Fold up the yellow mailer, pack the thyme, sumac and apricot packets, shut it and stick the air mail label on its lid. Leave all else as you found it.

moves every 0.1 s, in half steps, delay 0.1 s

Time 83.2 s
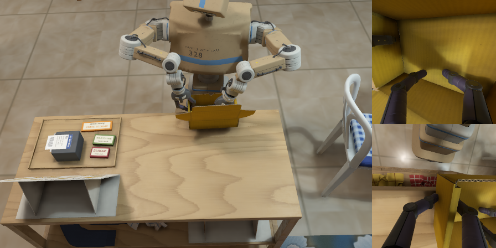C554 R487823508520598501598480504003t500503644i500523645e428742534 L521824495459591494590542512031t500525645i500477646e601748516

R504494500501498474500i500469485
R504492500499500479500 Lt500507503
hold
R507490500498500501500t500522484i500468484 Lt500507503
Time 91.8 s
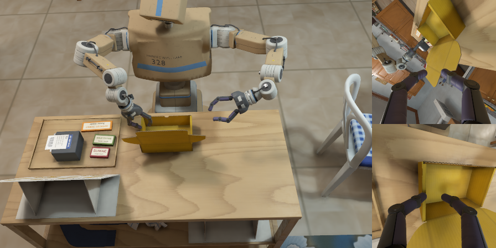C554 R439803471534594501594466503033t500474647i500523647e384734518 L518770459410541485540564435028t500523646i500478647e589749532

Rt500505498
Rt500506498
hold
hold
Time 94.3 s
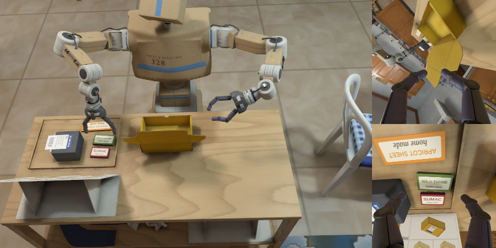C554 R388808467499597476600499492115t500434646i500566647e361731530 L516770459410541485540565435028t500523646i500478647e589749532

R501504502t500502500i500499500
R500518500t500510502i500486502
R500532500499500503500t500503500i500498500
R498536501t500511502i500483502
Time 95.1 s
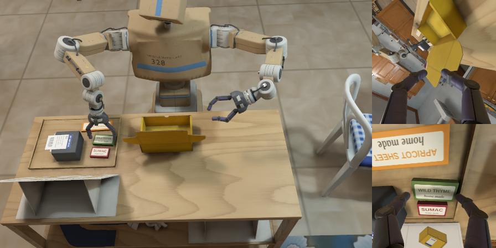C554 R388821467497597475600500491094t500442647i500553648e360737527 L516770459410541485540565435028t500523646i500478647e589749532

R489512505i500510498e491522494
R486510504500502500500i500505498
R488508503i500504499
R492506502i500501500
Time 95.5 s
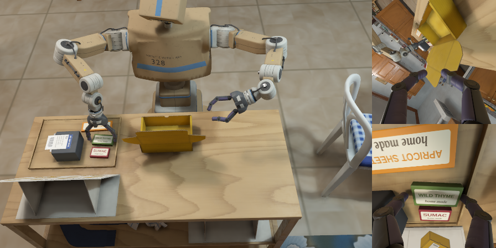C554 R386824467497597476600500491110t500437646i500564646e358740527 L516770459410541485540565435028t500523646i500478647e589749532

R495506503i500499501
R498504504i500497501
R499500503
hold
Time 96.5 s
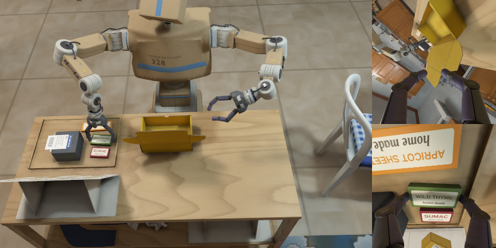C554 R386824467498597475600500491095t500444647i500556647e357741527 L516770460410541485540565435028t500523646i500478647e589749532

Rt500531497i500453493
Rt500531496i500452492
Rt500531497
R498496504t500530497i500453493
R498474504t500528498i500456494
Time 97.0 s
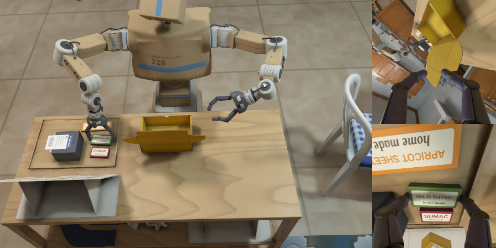C554 R385824467498597476600500491093t500446647i500555647e357741527 L516770459410541485540565435028t500523646i500478647e589749532

R504444502t500526498i500459495
R514412508500498500500t500524499i500461496
R535400519500496500500t500523499i500463496
R566418532501492502500t500522499i500464497e542442512
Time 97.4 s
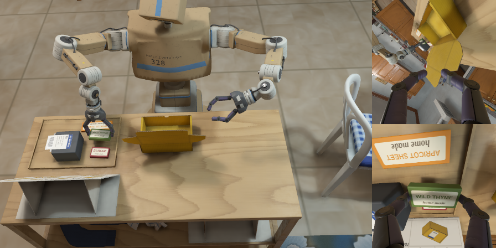C554 R389808469498597475600500492094t500445647i500555647e360733530 L516770459410541485540565435028t500523646i500478647e589749532

R592444540501488502500i500465497e555446506
R607462541500490500500t500521499i500466497e561460496
R611474533502492499500e568474485
R618482522502494499500i500467498e582482476
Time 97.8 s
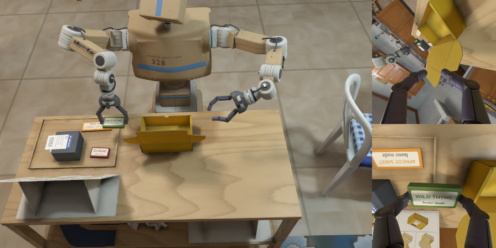C554 R408799476499597475600501499094t500445646i500555647e368724531 L516770459410541485540565435028t500523646i500478647e589749532

R619492512i500468498e593490472
R618496506t500521500e599496475
R621498504
R620500502499498498500i500469498
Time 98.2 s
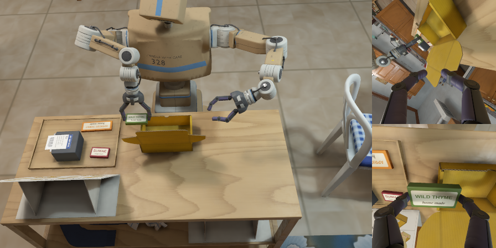C554 R435798477499597476600501500094t500445646i500555647e388721526 L516770459410541485540565435028t500523646i500478647e589749532

R613508501
R602534502
R583562499
R551590495
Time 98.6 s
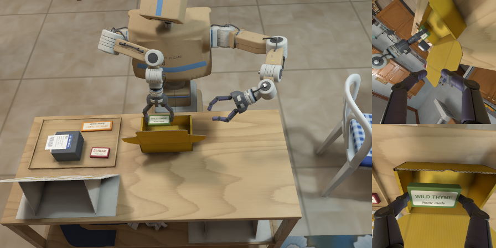C554 R461806477499597476600501501094t500445646i500555647e415728523 L517770459410541485540565435028t500523646i500478647e589749532

R524596497
R504554500e512530486
hold
hold
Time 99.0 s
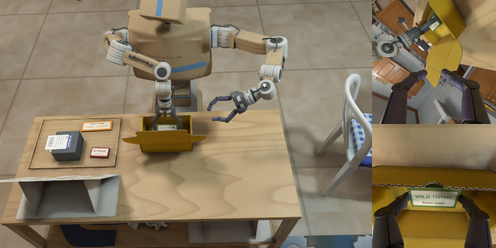C554 R464819476499597476600501501094t500445646i500555647e419735519 L516770459410541485540565435028t500523646i500478647e589749532

R497498502
R497502502
R497514502
R497524502
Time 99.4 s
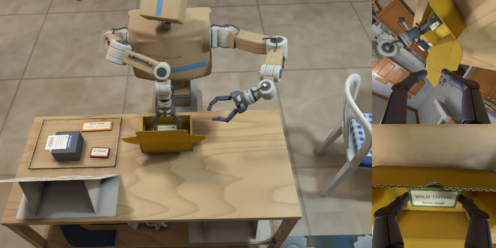C554 R464820476500597475600500501094t500445646i500555647e418735519 L517770459410541485540565435028t500523646i500478647e589749532

R497530502
R498526504
R498512504
hold
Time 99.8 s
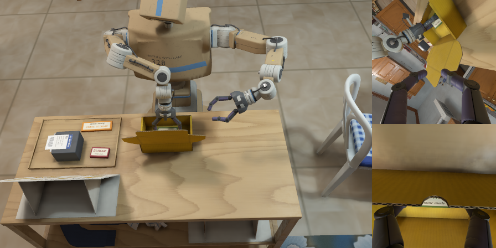C554 R464825476500597475600500501094t500445646i500555647e418739517 L516770459410541485540565435028t500523646i500478647e589749532

Rt500520500i500470499
hold
Rt500513501i500481501
Rt500503500i500495500
Rt500499500i500502500
Rt500497500i500504500
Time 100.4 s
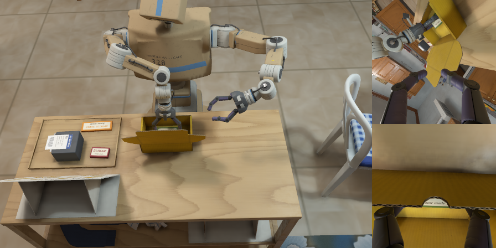C554 R464825476501597475600500501095t500444646i500555647e418739517 L516770459410541485540565435028t500523646i500478647e589749532

Rt500493500i500507500
Rt500491500i500511500
Rt500494500i500512500
Rt500498500i500511499
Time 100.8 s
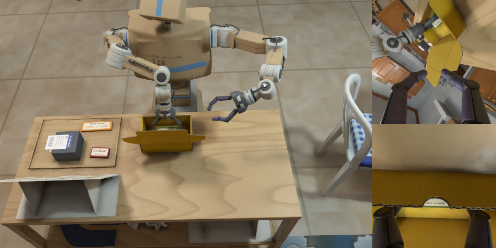C554 R464826476500597475600500501107t500436646i500560647e418739517 L516770459410541485540565435028t500523646i500478647e589749532

Rt500501500
hold
hold
Ri500496500
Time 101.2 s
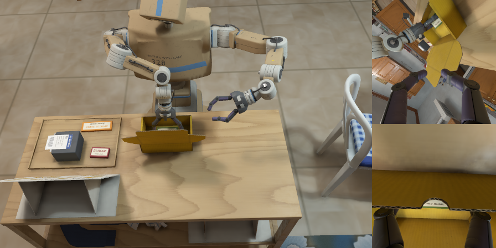C554 R464826476500597475600500501120t500434646i500571646e418739517 L516770459410541485540565435028t500523646i500478647e589749532

R498482504i500495500
R494434506t500502500i500496501
R484392505t500510502i500487504
R466382502t500499500i500499500
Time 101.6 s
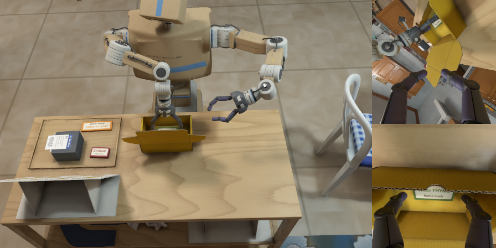C554 R463813477500597475600500501111t500438646i500565647e416732520 L517770459410541485540565435028t500523646i500478647e589749532

R443398495t500501501i500494501e464446529
R412436483t500505501i500488501e439462516
R388470474t500498499i500503499
R375488468
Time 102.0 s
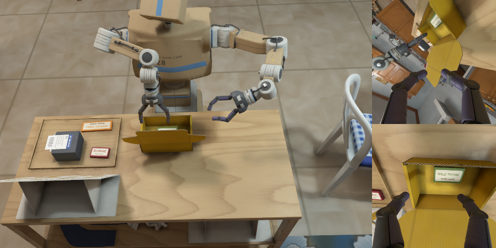C554 R445798473500597475600500501098t500441648i500555649e402723524 L516770459410541485540565435028t500523646i500478647e589749532

R374496469
R375498471
R380498468t500499500e439506507
R380498460501504502500e454508505
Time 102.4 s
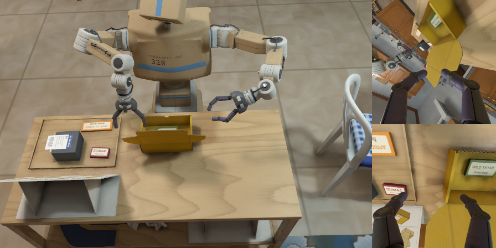C554 R419798466500597475600500502112t500435646i500564647e383724525 L516770459410541485540565435028t500523646i500478647e589749532

R380500453501506502500e465514500
R386502447498510501500
R395514447498510501500
R419546455498508501500e489550470
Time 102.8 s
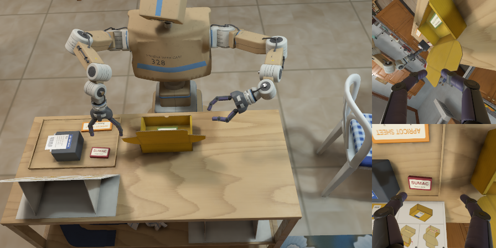C554 R394800454499597476600500496113t500435646i500564647e377728524 L516770459410541485540565435028t500523646i500478647e589749532

R444564469498508501500e487556468
R471542487
R493510500
hold
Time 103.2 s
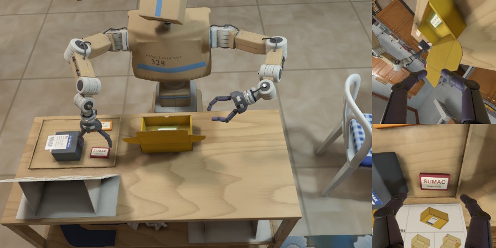C554 R386809450498597476600500492113t500435646i500564647e374734521 L516770459410541485540565435028t500523646i500478647e589749532

hold
hold
hold
R501498502
R504498502
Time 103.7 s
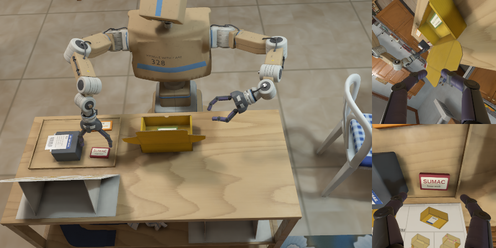C554 R386808450498597476600500492113t500435646i500564647e374734521 L516770459410541485540565435028t500523646i500478647e589749532

hold
hold
R499520503t500503500i500499500
R499540503t500506500i500496500e492534484
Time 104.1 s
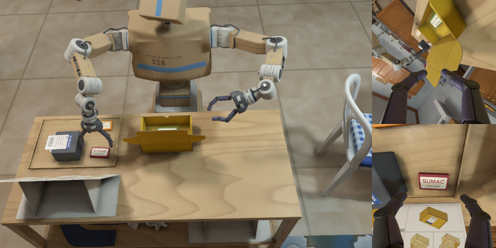C554 R387809450498597475600500492113t500435646i500564647e374735520 L516770459410541485540565435028t500523646i500478647e589749532

R498548504
R498548504500500500500i500496500
R499548503t500502500i500496500
R499542503i500496500
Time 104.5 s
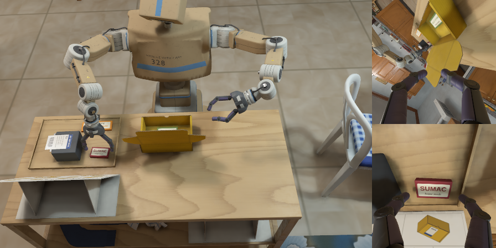C554 R387820450498597476600500493103t500441646i500560647e371742518 L516770459410541485540565435028t500523646i500478647e589749532

R498526504t500498500i500499500
Rt500507501i500488501
Rt500518501i500472500
Rt500525500i500462498
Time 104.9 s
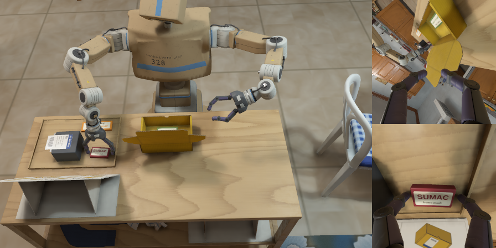C554 R387824450499597475600500492097t500443646i500556647e370744518 L516770460410541485540565435028t500523646i500478647e589749532

Rt500523498i500465496
Rt500529495i500458490
hold
Rt500532494i500454488
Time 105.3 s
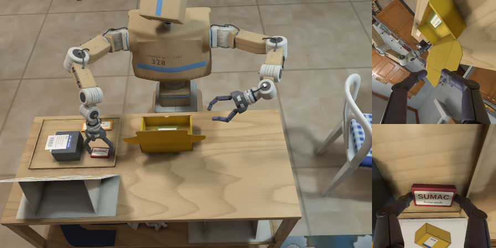C554 R387824450499597475600499492079t500451647i500547647e370744518 L517770459410541485540565435028t500523646i500478647e589749532

hold
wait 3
R498500504
R498478504
R499452505
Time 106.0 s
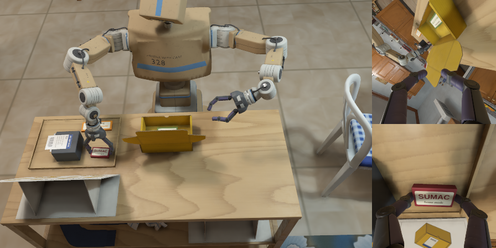C554 R387823450498597476600500492078t500452646i500547647e370743518 L516770459410541485540565435028t500523646i500478647e589749532

R508420509
R521402515500498500500
R549416531500494500500
R575440546501492502500
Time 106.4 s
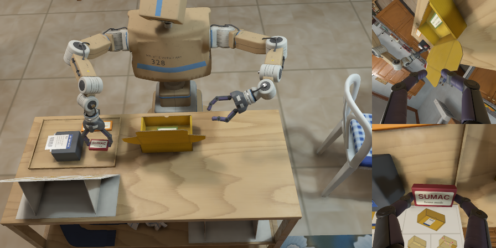C554 R390807452499597475600500494078t500452646i500547647e373736520 L516770459410541485540565435028t500523646i500478647e589749532

R589460551501492502500e532464511
R595470545500492500500e546462510
R603478536502494499500e561474500
R605488523502496499500e573490489
